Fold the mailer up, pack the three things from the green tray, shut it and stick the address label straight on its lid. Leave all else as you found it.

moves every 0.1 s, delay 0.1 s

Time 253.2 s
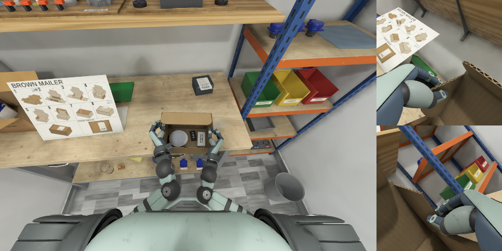C556 R527636334461491591592490539000t519539603i516550606m506551608r490545601e565647240 L473624336536504593593505464000t513458602i517447604m504447604r489447602e444648237 E500556

R495502498 L501499500
R493500499 L502499500499499499500
R492499499 L502499500500498499500
R490498499 L503499500500498499500
R488499500t500524486 L504499501500498499500
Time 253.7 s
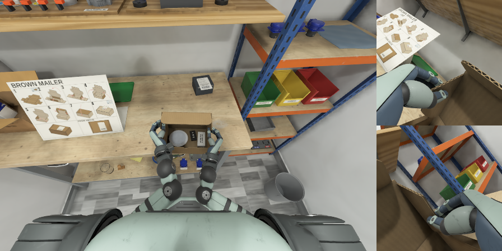C556 R525635334461493592592490539000t517538604i515549606m505550608r490545601e564647240 L473624336534504594594505466000t513458602i517447605m504447604r489447602e446648237 E500556

R488499501 L504499500
R490500500 L504500500500499500500
R491500500 Li500515495m500506498r501503499
R493500499
hold
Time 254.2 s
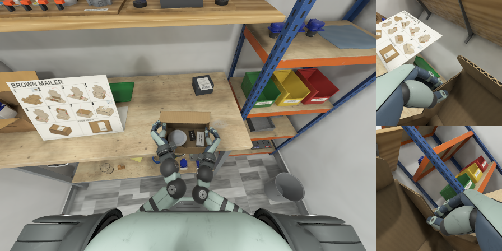C556 R523635335462493592592491538000t517537604i515549606m505550608r490545601e561647241 L474623336530504595595504470000t513458602i517446605m504446604r489448602e450648238 E500556

hold
R493500499
R492500499 L504500499
R490501499e496501497
R489501499e494501494 L505501498
R489503499e495501493 L505503496501502500500
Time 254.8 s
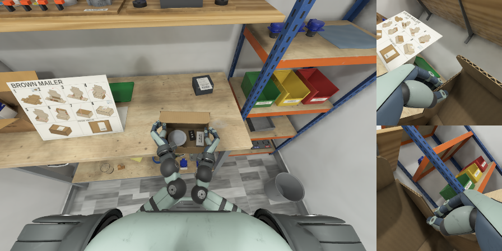C556 R522635334462493592592491537000t517537604i515549606m505551608r490545601e560648240 L474623336530504595595504470000t513458602i517446605m504446604r490448602e450648238 E500556

R490505498502496500500e497500494 L505505495
R492505498e500500496 L505505496501502500500
R492504499 L505504497t502482490i500517494m500508498
hold
hold
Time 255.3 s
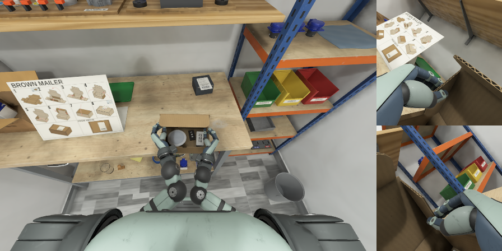C556 R521637334462492592592490537001t517537604i515549606m506551608r490545601e558648238 L474625334529502596595505471000t513457602i517445605m504445605r490448602e449648236 E500556

R492502500
Rt502525486
hold
R492502502 L504501501
R492502504501496500500 L504501503500502500500
R492502508501495500500 L504502505500501500500e506500500
R492503512501494500500 L505503506500500500500e510499498
